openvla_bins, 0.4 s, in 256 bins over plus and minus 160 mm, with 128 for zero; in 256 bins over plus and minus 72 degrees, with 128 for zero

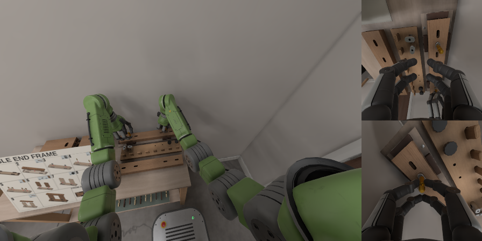R -116 51 822, -19 57 80, -43 68 -59, 5, tips 18 -10 146, 18 11 146, -18 6 144, -18 -4 143. L -314 85 715, 21 63 75, -4 -76 65, 19, tips 19 18 146, 18 -18 146, -18 -18 146, -18 18 146. Base. Camera 1592, 0 -66 -75

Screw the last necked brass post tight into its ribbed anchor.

137 123 132 128 185 193 0 128 128 128 128 128 128 128 129 129 128 128 128 128 128 128 128 128 128 39 128 128 128 128 128 128 128 128 128 128 128 128 128 128 128
